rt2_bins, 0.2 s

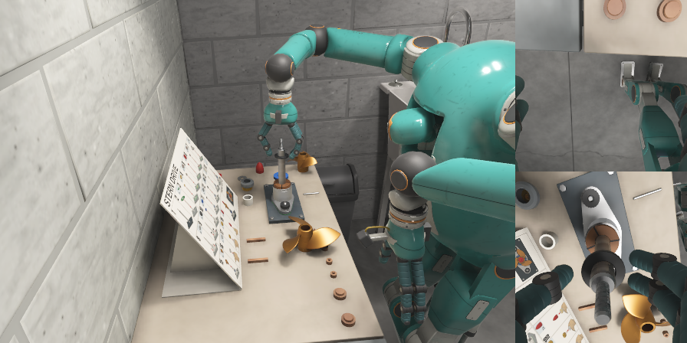R 443 -157 972, 1 1 -100, -97 24 -1, 48, tips 0 -33 145, 12 32 146, -12 32 147. L 276 307 907, 0 0 -100, 0 -100 0, 126, tips 0 75 145, 12 -74 147, -12 -74 147. Base. Camera 535 842 1453, -2 -88 -47, -100 5 -5

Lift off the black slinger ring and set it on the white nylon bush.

0 128 128 126 135 128 127 166 128 130 128 128 126 128 128 125 128 128 128 128 128 128 128 0 128 128 128 128 128 128 128 128 128 128 128 128
